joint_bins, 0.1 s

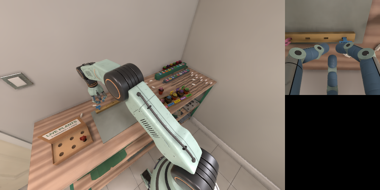R joints -16 44 61 -2 68 -45, 602 172 990, 0 0 -100, 47 88 0, 16, tips 0 -16 146, 13 8 146, -14 8 147. Torso joints 283. Base. Head -33 46. Camera 39 166 1535, 58 -38 -72, -55 -84 0

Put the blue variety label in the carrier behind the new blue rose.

125 134 119 128 132 130 29 128 128 128 128 128 128 128 128 128 128 128 128 128 128 128
